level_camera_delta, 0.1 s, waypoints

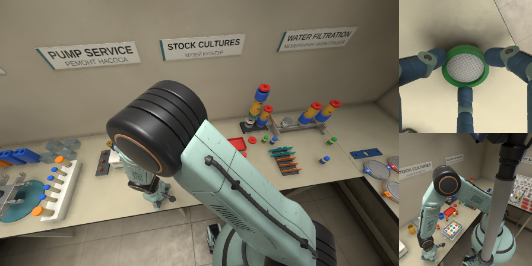R -186 733 164, 0 100 0, -82 0 -57, 45, tips 0 -30 146, 26 15 146, -27 15 146. Base. Head -9 54. Camera 769, 0 81 58, 100 0 0

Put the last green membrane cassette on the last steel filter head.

R530470520500499500485t500508497i488493496m512494496 B500500500
